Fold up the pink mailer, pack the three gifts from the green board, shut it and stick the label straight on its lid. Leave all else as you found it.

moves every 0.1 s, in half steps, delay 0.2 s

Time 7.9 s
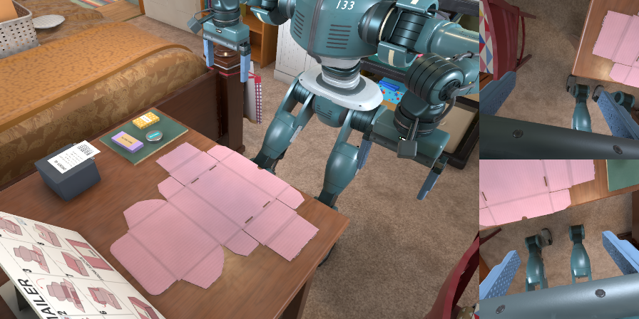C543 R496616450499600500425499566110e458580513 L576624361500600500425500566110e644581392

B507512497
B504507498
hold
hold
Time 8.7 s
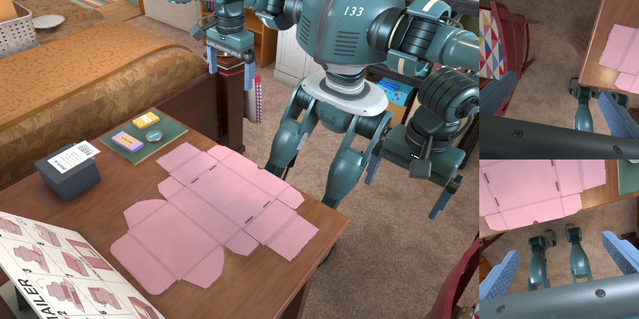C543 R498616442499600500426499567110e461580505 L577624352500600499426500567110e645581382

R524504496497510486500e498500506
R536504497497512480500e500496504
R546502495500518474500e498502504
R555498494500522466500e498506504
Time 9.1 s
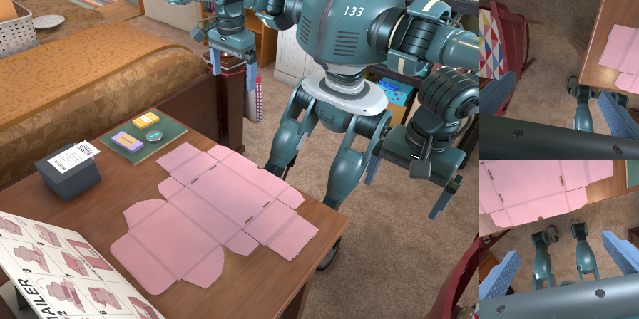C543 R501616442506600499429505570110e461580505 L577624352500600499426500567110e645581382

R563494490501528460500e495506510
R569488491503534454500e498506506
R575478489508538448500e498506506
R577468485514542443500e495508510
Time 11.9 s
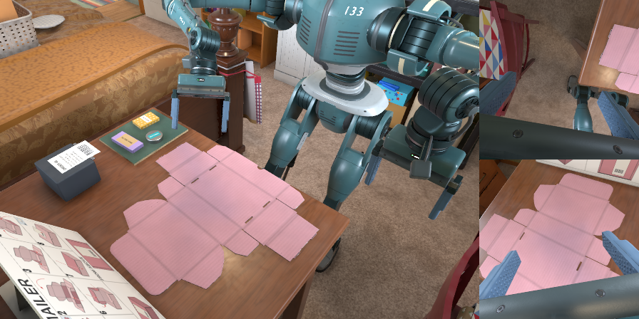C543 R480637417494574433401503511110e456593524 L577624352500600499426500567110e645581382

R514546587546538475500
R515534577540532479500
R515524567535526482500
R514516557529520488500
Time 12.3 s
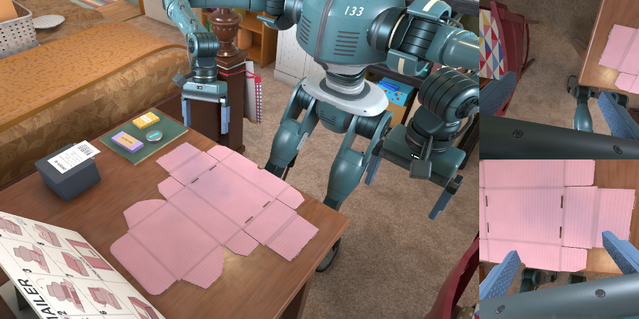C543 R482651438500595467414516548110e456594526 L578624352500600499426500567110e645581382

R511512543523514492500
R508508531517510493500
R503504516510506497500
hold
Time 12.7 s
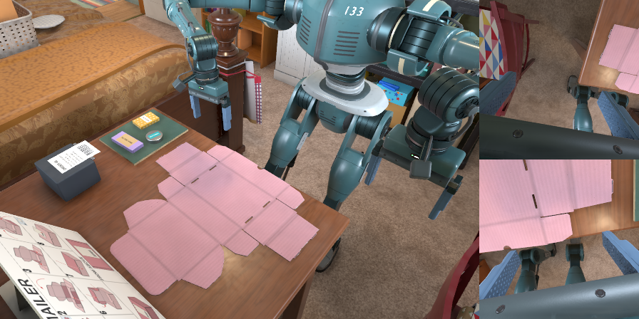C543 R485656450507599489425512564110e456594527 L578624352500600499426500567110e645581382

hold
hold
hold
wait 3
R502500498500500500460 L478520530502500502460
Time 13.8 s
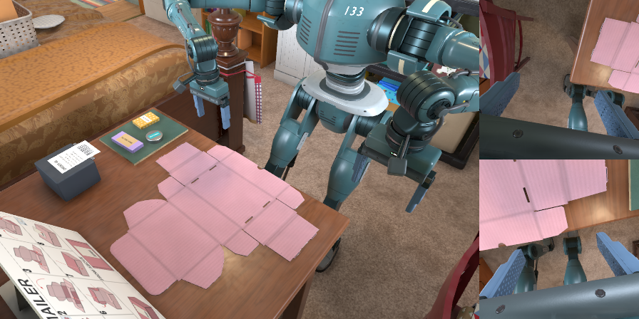C543 R485656452508599493426510567091e456594526 L571630361499600501426498567096e644582382

R500500500500500500466 L429562595506500506462e447504486
L429562597506500504500e435506485
L431562593504500504500
L436558586504500504500
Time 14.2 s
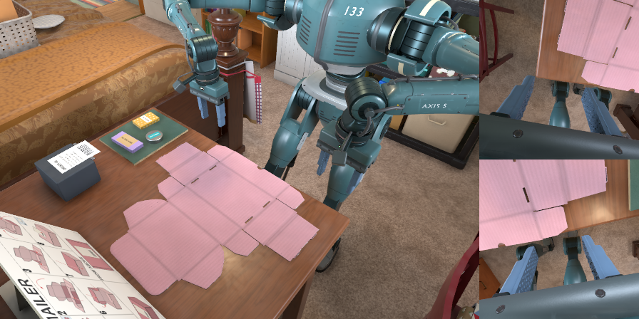C543 R485656452508599493426510567055e456594526 L555645382495600504426494567060e634584379

L447548570504502504500
L469526542
L489508513502500502500
hold
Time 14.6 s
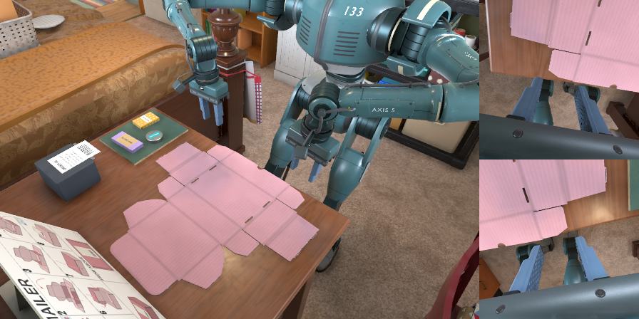C543 R485656452508599493426510567044e456594527 L542656399493600507427490568044e618587376

hold
hold
hold
hold
L500500498
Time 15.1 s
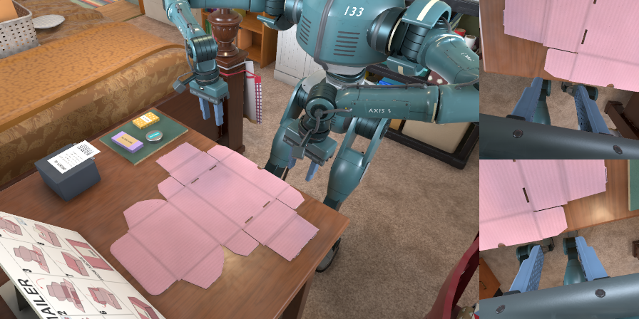C543 R485656452508599493426510567044e456594527 L542656400492599507427489567044e617588376

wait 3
R502526496 L500528498
R502554494 L502558498
R503572492 L500578498e486528499
R505578492 L500582500
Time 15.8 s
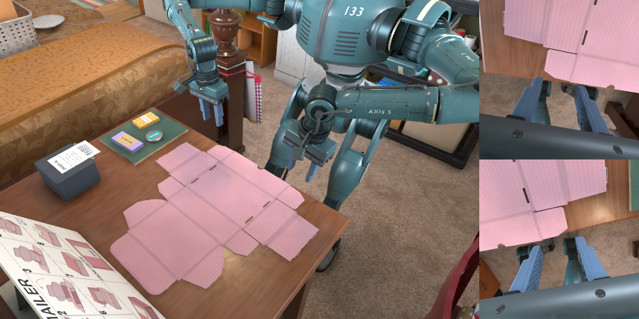C543 R485658452508599493426510567044e456595526 L542659399492599507427489567044e617589376

R505574492e503528484 L502578500
R505562492498502500500e503520488 L500566500
R504544494 L498546500
R504526496 L496526504
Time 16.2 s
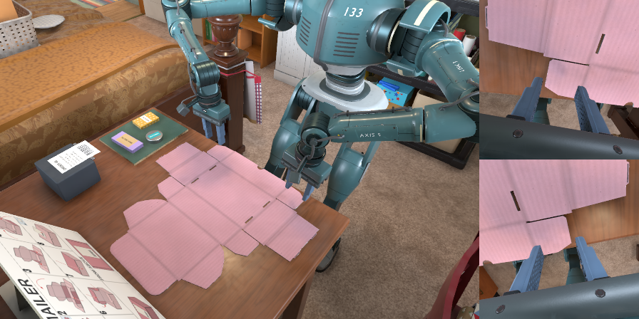C543 R486675450508599493426510567044e456603522 L542676399492599507427490567044e614596376

R506510494 L493512508
R509502493 L491504507
R509500491 L489504511
R507498492 L489502511
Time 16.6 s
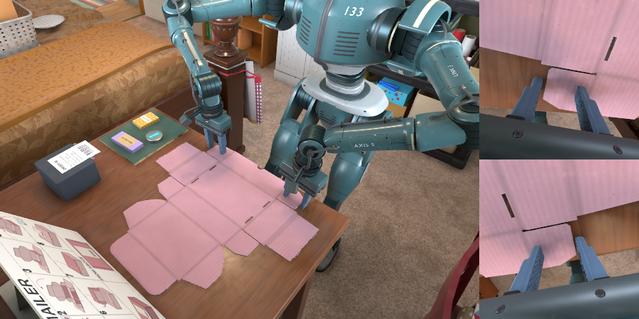C543 R487681449508599493427511568044e457606520 L541683399492600506427490567045e612599376

R504490496 L491494509
R502480498 L493484508
R502474496 L496474506
R506470494 L494468506
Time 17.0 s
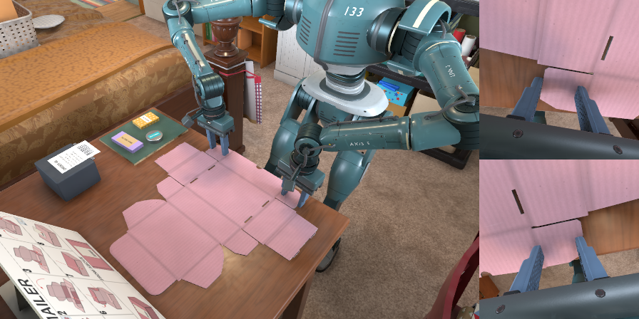C543 R489681448508599493427511568044e457606519 L540682401493600507427490567044e610599377

R513466489 L487466509
R513466487 L487466511
R498478500 L502478500
R483494517 L517494483
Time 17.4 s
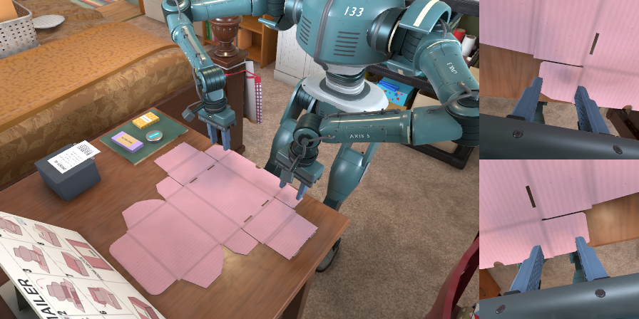C543 R490674446508599492427511568044e457603518 L538676403492599507427489567044e609597376

R476512522494500496500 L524512478506500506500
R478528521489500487500 L521526481511500513500
R489536511483500481500 L513534491517500517500
R500534502480500476500 L502534498521500522500e542528503
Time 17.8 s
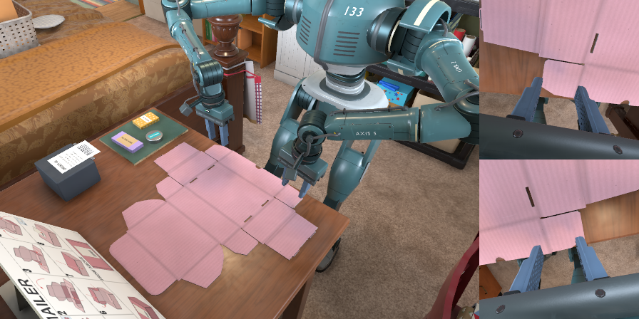C543 R488672448509599491427513567044e456602522 L540674400490599509427487567044e614596376

R502520500487500485500 L498520500513500515500e526512502
R500506500 L500506498
hold
R500502500500500500500
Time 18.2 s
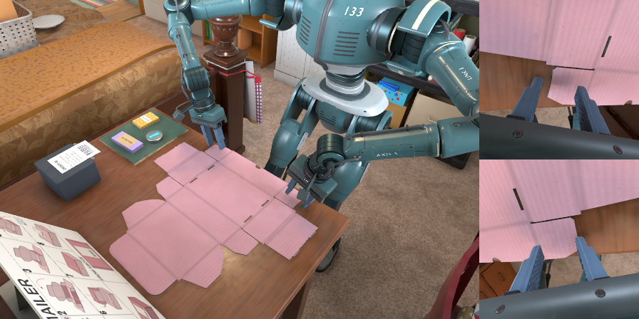C543 R487679450523595479430531565044e456607532 L542681399478595521430470565044e623601376

R500500500502500502500 L500500502
R494498504509498511500 L500498504491498489500
R490496505519498519500 L500496504481498479500
R490500503519498521500e499480458 L496500504481498479500
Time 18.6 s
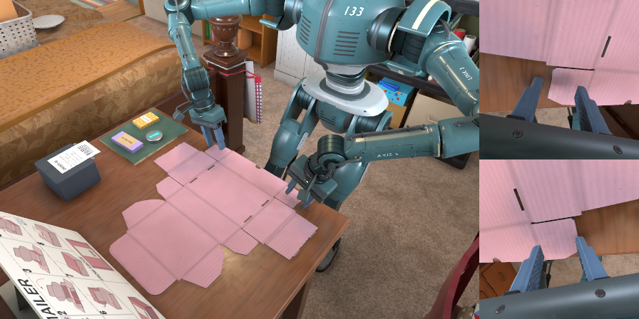C543 R486679450522595479430530565044e456607531 L542681399478595521430470565044e623601376

R496506498515498517500e501488460 L494506506485498485500
R500514496 L494514506
R504518496502500502500 L496518506498500498500
R508512495 L493512508
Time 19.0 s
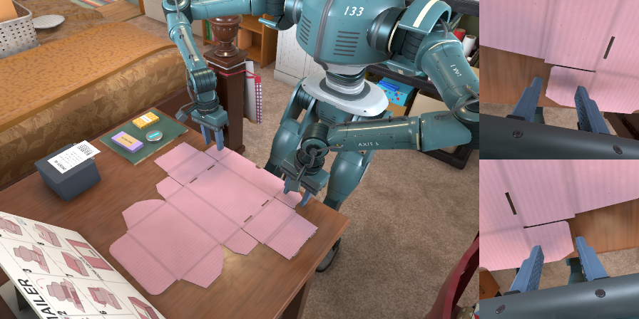C543 R485679450509599492426512566044e456604523 L541681400491599508426488566044e613599376

R511504493 L491504507
R507500492 L489504509
R504498494 L489502511
R502490496 L491494509
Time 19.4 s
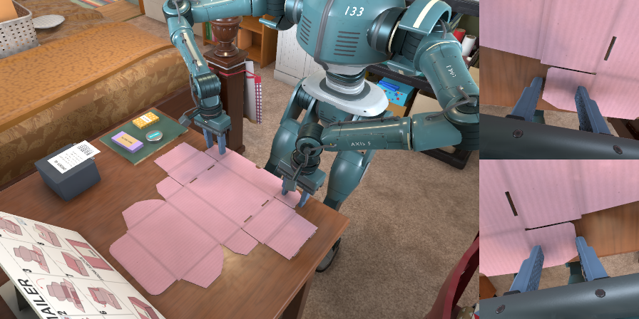C543 R487681449508599493426511566044e457606520 L540683401493600506425490566045e610600377

R502480498 L494484506
R504474496 L494474502
R507470492 L494470506500500500500
R511466489 L489466511
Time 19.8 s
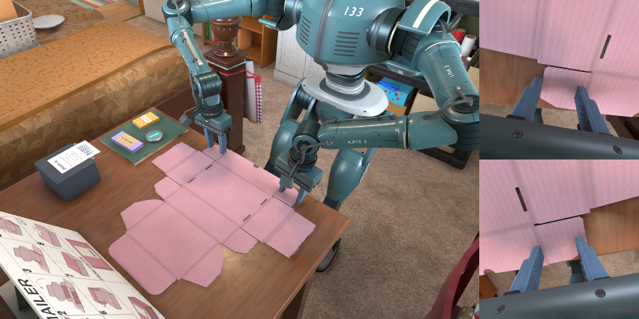C543 R487679448508599493426511566044e457605520 L538681403492599507426490566044e609599377

R513466489 L487466513
R500478502 L500478498e504484498
R483494515 L517494483502500500500e522492496
R476514522494500494500 L524512478506500506500e542504497
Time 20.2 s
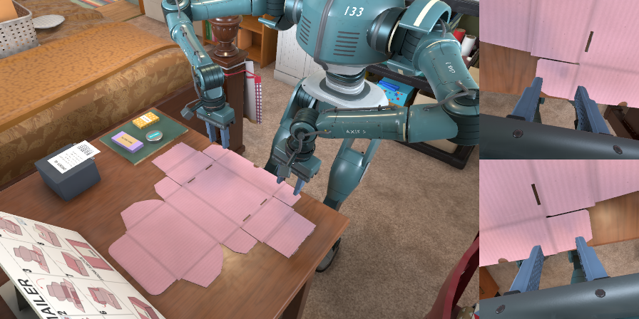C543 R489672446508599493426511566044e457603518 L536674405492599507426490566044e608596377

R478528521489500487500 L523528482511500513500
R489534511483500481500 L513534491517500519500
R500534502482500477500 L502532498521500522500
R502522498487500485500e502512524 L498520500513500515500
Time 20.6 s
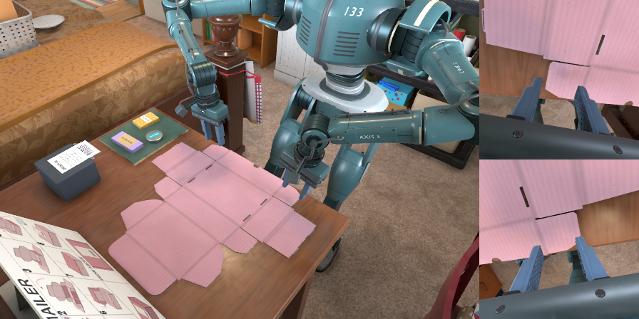C543 R485674450513599488426517566044e456604526 L541676401487599511426483565044e616597376

Re499498508
L500502500
R500500502
hold
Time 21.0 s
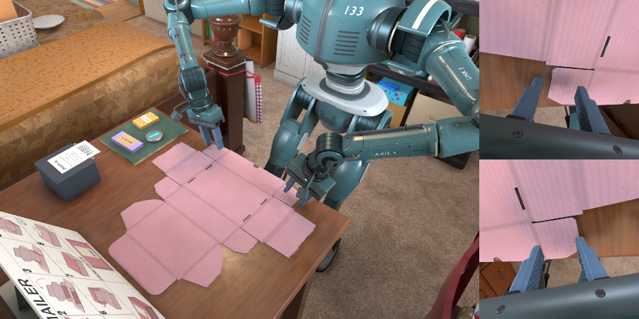C543 R485679450523595479429531563044e456607532 L541681400477595520429469563044e622601376

hold
R492498501509500511500 L500498502491500489500
R486498503519498521500 L498496504481498479500
R488500501519498521500 L494498504481498479500
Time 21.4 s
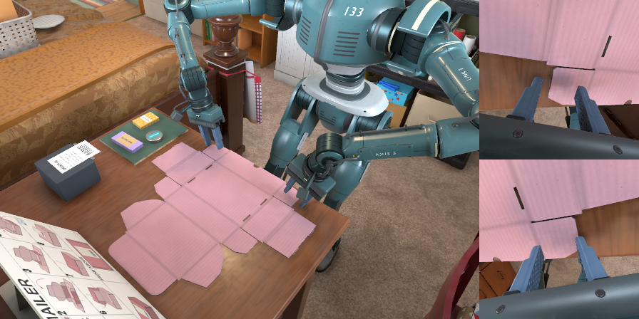C543 R485679450522596480429529564044e456607532 L541681400478596520429471563044e622602376

R496506500515498517500 L494506506487498483500
R502514498 L494514506493498491500
R504518494 L496518506
R506512494 L493512508
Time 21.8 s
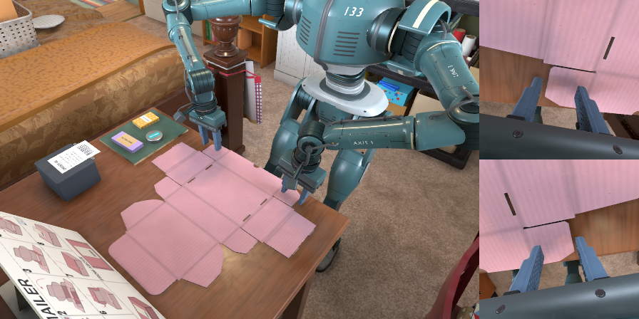C543 R483679450508599493425511565044e456605524 L540681402491599508425489565044e612599376

R511504493 L491504509
R509500493 L489504509
R504498494 L491502509
R502490496500500500500 L491494507
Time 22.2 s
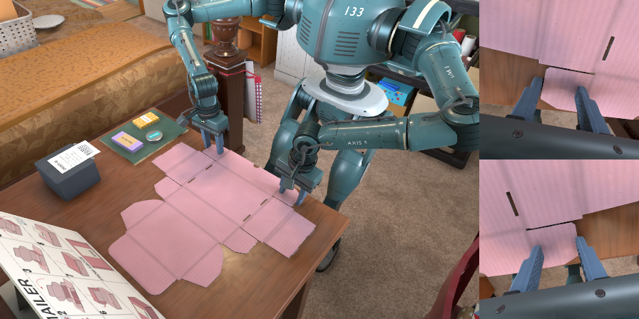C543 R485681449508599493425511565044e457606521 L539683403492600506424490565045e609600377

R502482498 L494484506
R504474496 L496474504500500500500e496480500
R506470494 L494468506
R511466489 L487466511
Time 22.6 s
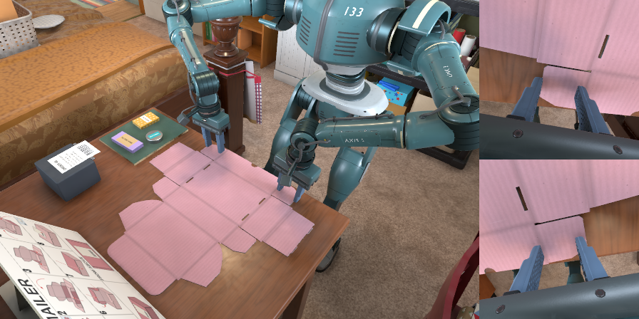C543 R486679448508599493425511565044e457606521 L537681404492599507424489565044e608600377

R513468489 L487466511
R500478500 L502478498
R483494515 L519494485502500500500
R476512520494500494500 L524512478506500506500
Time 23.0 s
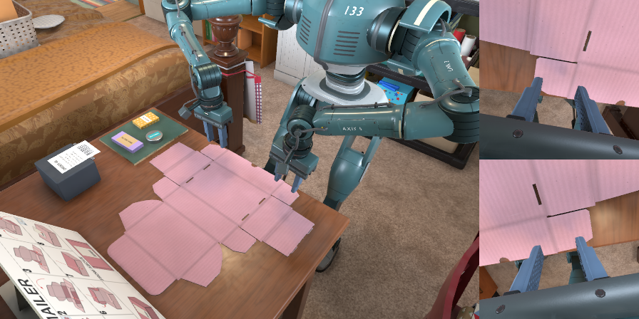C543 R488672446508599493425511565044e457603519 L535673406492599507425490565044e606596377

R478528521489500487500 L521528481511500513500
R489536511483500481500e498514550 L513536491517500519500
R498534502482500477500e501518542 L502534498520500524500
R500520500487500485500 L498520500513500515500
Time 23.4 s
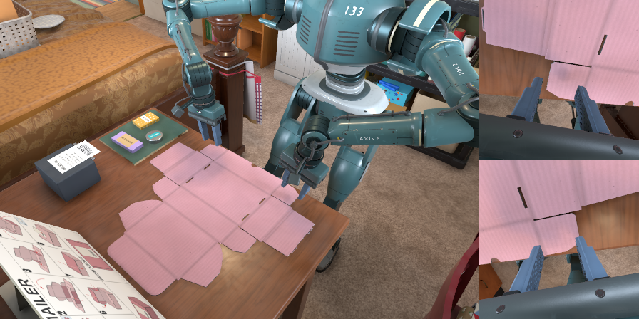C543 R483674450513599489425517564044e456604527 L539676402487599511425483564044e615598376

hold
L500500500
hold
R500500500502500500500 L502500500498500498500
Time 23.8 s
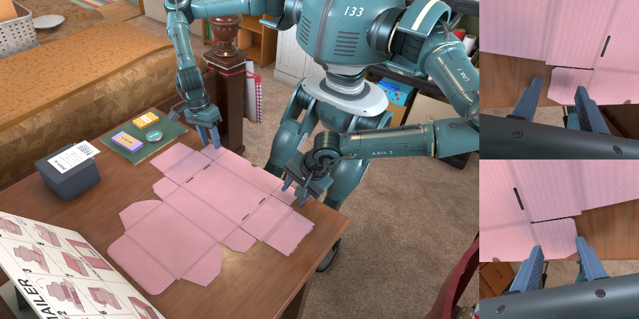C543 R483679451523595479428531562044e456607533 L540681402477595520428469562044e621602376

R494498502511500511500 L500498502491500489500
R488496503519498521500 L500496502483498479500
R492500501517498521500 L496500502481498479500
R496506498513500517500 L494506504485498485500e450486502
R502514496507500509500 L493514508493500491500
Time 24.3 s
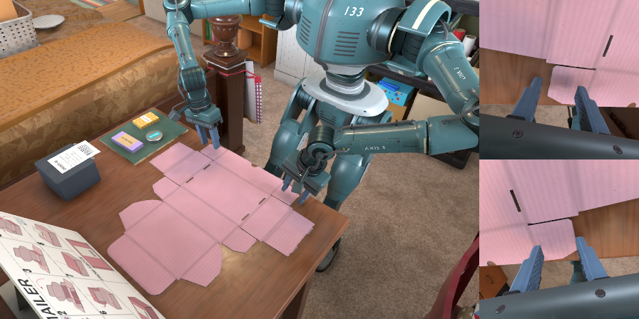C543 R482678451516598487425520563044e456605529 L540680402485598514425479563044e616601376

R504518496 L494516506
R508512495 L493512508
R511504493 L491504507
R509500493 L489504509
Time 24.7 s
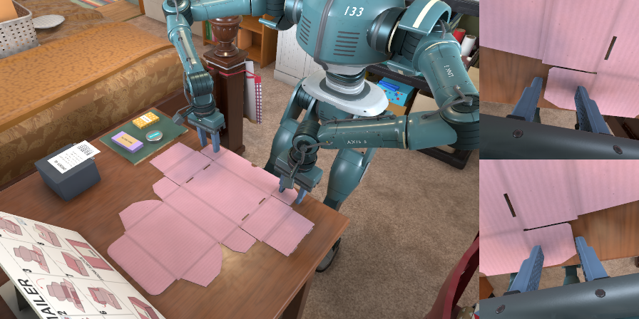C543 R482681450508599493424511564044e456606523 L538683403492599507424489564044e608600377

R504498494 L489502509
R502492496 L491494507
R502482498 L494484506
R504474496 L496474504
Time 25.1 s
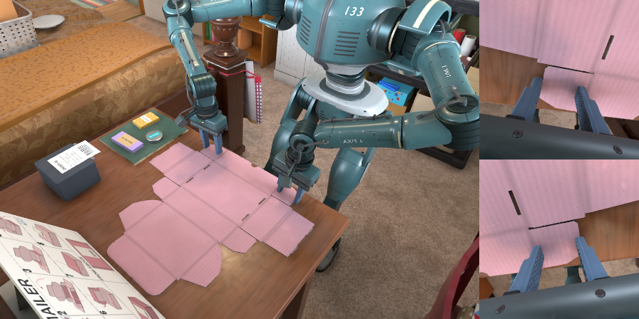C543 R484681449508599493424511564044e457606521 L537683404493600506424491564045e606600377

R506470494 L494468506
R513466489 L487466509
R513466489502500500500 L485466511
R498478500 L502478500
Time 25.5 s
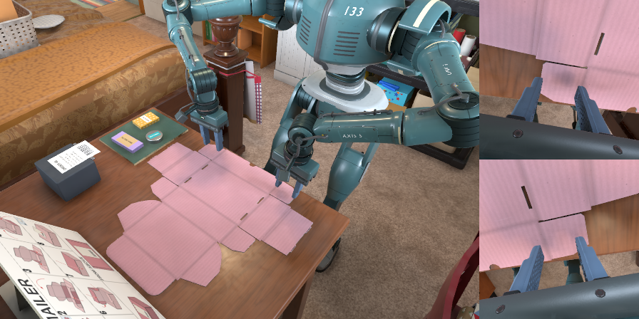C543 R485676448508599493424511564044e456604521 L536678405492599507424489564044e606598377

R483494515e497492520 L519494485
R476512522494500494500e495496540 L526512480506500506500
R479528519489500487500e496510550 L521526481511500513500
R489536511483500481500 L513536491517500519500
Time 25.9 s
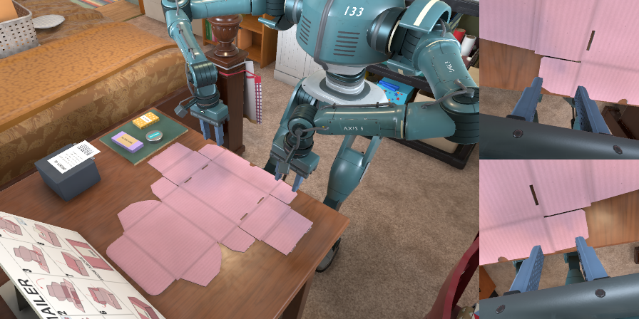C543 R484671448508599493424511564044e456602522 L536673405492599507424489564044e608596377

R498534502482500477500 L502534498518500523500
R500520500487500485500 L500520500513500515500
R500506500
hold
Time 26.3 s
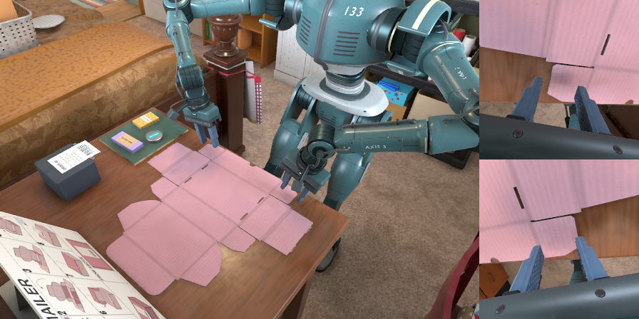C543 R481678451522596482427528562044e456606532 L539680403479596518427472562044e619602376

hold
R490506499515498517500 L507502492485498483500e468480498
R482512501526498532500 L513506487472496468500
R486516497518498523500 L509512491480498476500
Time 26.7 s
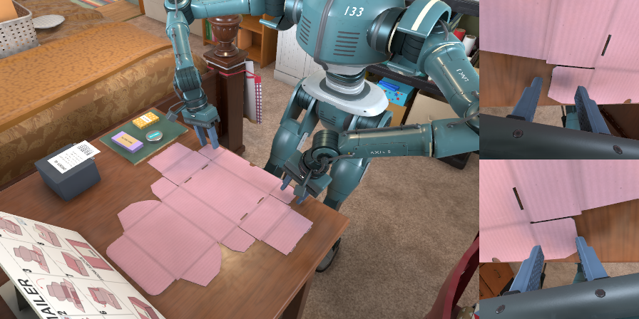C543 R481679451522596482427528562044e456607533 L539681402478596519427471561044e621603376

R498518496507500509500 L504518498493500491500
R509512493502500502500 L502514502
R515506491
R521506485
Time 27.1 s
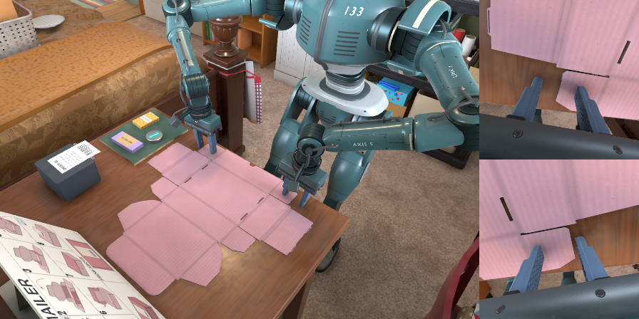C543 R479682450508599493423510563045e456606524 L541683401492599506423490563044e612600376

R521506483
R521506485
R519506487
hold
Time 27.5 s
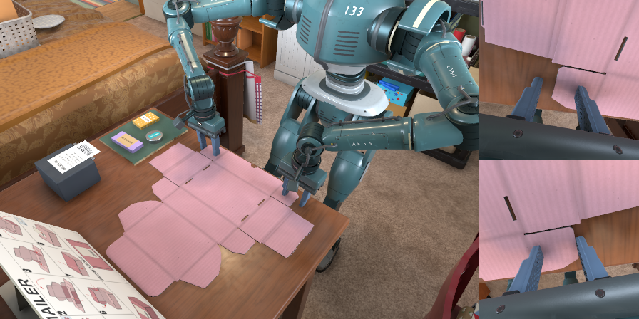C543 R482682448507600494423509564045e457606520 L541683401492600506423490563044e611600376

hold
R508504495
hold
hold
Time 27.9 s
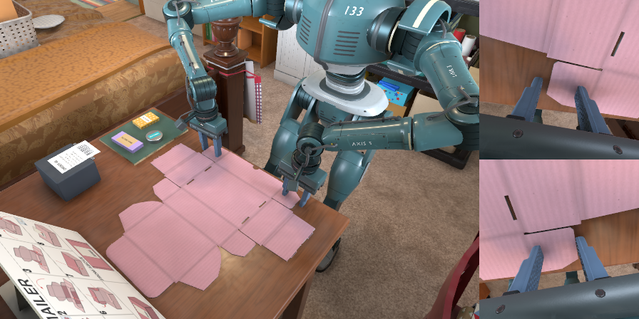C543 R483682447506600494423509564045e457607519 L541683401492600506423490563044e611600376

hold
R504504498498504496500 L492504497502504500500
R506502502498506496500 L484504493502508500500
R506502502498504498500 L480502493
